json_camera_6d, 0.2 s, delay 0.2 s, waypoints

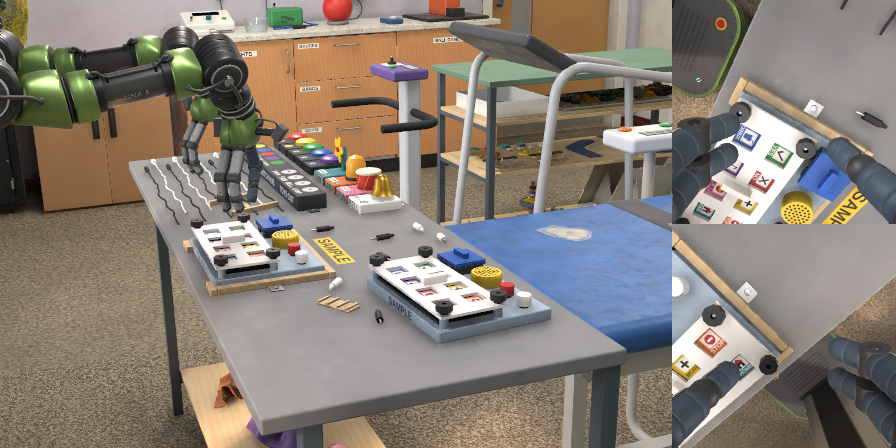R -156 -43 1520, 0 97 23, -32 22 -92, 60, tips 0 -39 145, 12 38 146, -12 37 147. L -247 -120 1822, -3 97 25, 73 -15 67, 60, tips 0 38 145, 12 -38 147, -12 -39 147. Base. Camera 1387, -3 -95 -30
{"right": {"position": [-0.156, -0.043, 1.520], "rotation": [0.948, 0.070, -0.309, -0.317, 0.219, -0.923], "gripper": 0.060, "thumb": [0.000, -0.039, 0.145], "index": [0.012, 0.038, 0.146], "middle": [-0.012, 0.037, 0.147]}, "left": {"position": [-0.247, -0.120, 1.822], "rotation": [-0.682, -0.201, 0.703, 0.731, -0.151, 0.666], "gripper": 0.060, "thumb": [0.000, 0.038, 0.145], "index": [0.012, -0.038, 0.147], "middle": [-0.012, -0.039, 0.147]}, "base": [0.000, 0.000, 0.000]}

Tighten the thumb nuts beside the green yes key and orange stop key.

{"right": {"position": [-0.155, -0.043, 1.520], "rotation": [0.947, 0.071, -0.312, -0.320, 0.216, -0.922], "gripper": 0.060, "thumb": [0.000, -0.039, 0.145], "index": [0.012, 0.038, 0.146], "middle": [-0.012, 0.037, 0.147]}, "left": {"position": [-0.260, -0.133, 1.822], "rotation": [-0.679, -0.202, 0.705, 0.733, -0.150, 0.663], "gripper": 0.060, "thumb": [0.000, 0.039, 0.145], "index": [0.012, -0.039, 0.147], "middle": [-0.012, -0.039, 0.147]}, "base": [0.000, 0.000, 0.001]}
